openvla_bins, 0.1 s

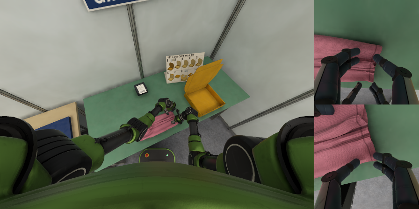R 184 167 987, -3 40 91, 97 -20 11, 28, tips 0 -23 145, 12 22 146, -12 22 146. L 128 74 1034, 4 52 86, 92 -36 18, 28, tips 0 23 145, 12 -22 146, -12 -23 146. Base. Head 0 62. Camera 993, 0 -47 -88

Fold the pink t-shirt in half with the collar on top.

128 128 129 128 128 128 58 128 128 128 128 128 128 128 128 128 129 129 129 128 128 128 57 128 128 128 128 128 128 128 128 128 128 128 128 128 128
